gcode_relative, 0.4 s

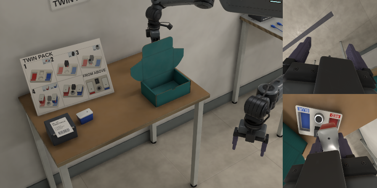R -249 -543 140, 1 1 -100, -88 -48 -1, 42. L 385 73 162, 0 0 -100, 0 -100 0, 94. Base. Camera 1417 94 1203, -72 -32 -62, -37 93 -5

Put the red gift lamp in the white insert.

T1 G91 G1 X-14.4 Y8.5 Z-24.6 A0.0 B0.3 C-18.8 S31.3
